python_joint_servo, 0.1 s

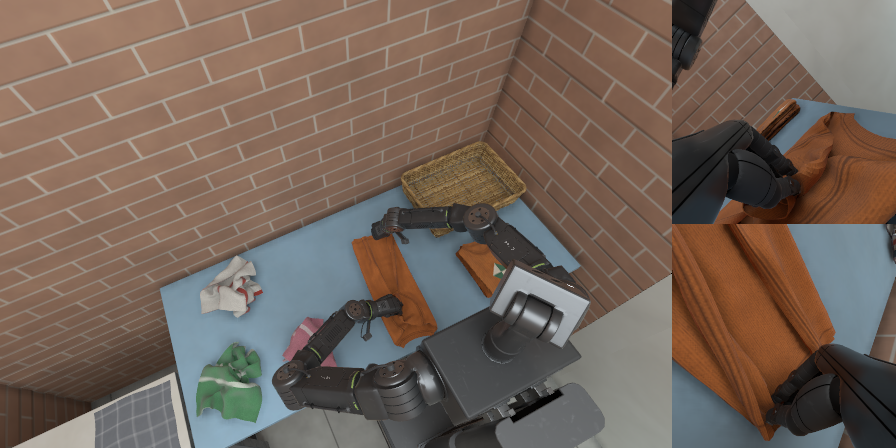R joints 76 10 -113 54 78 -41 -31, 628 -72 23, 28 -49 -83, 25 87 -43, 0, tips 13 30 105, 18 42 106, 3 41 106, -11 38 102, -24 40 92. L joints 39 50 -82 106 119 -32 -85, 331 41 36, -4 -43 -90, 9 90 -43, 0, tips 13 -34 104, 19 -45 106, 3 -40 105, -11 -38 102, -23 -40 92. Torso joints 777. Base. Camera -13 329 1328, 50 -16 -85, -41 -91 -7
right.servo_j([1.322, 0.171, -1.970, 0.939, 1.354, -0.723, -0.537])
right.gripper.move(0.000)
right.move_thumb(0.013, 0.030, 0.105)
right.move_index(0.018, 0.042, 0.106)
right.move_middle(0.003, 0.041, 0.106)
right.move_ring(-0.011, 0.038, 0.102)
right.move_little(-0.024, 0.040, 0.092)
left.servo_j([0.685, 0.870, -1.439, 1.851, 2.074, -0.559, -1.476])
left.gripper.move(0.000)
left.move_thumb(0.013, -0.034, 0.104)
left.move_index(0.019, -0.045, 0.106)
left.move_middle(0.003, -0.040, 0.105)
left.move_ring(-0.011, -0.038, 0.102)
left.move_little(-0.023, -0.040, 0.092)
torso.move(0.777)
base.move(0.000, 0.000, 0.000)

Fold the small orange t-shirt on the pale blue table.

right.servo_j([1.320, 0.178, -1.964, 0.942, 1.360, -0.716, -0.544])
right.move_thumb(0.018, 0.069, 0.083)
right.move_index(0.016, 0.022, 0.096)
right.move_middle(0.005, 0.029, 0.099)
right.move_ring(-0.011, 0.040, 0.102)
right.move_little(-0.024, 0.041, 0.092)
left.servo_j([0.685, 0.869, -1.439, 1.850, 2.074, -0.559, -1.476])
left.move_thumb(0.018, -0.069, 0.083)
left.move_index(0.016, -0.022, 0.094)
left.move_middle(0.005, -0.031, 0.099)
left.move_ring(-0.011, -0.040, 0.102)
left.move_little(-0.023, -0.041, 0.092)
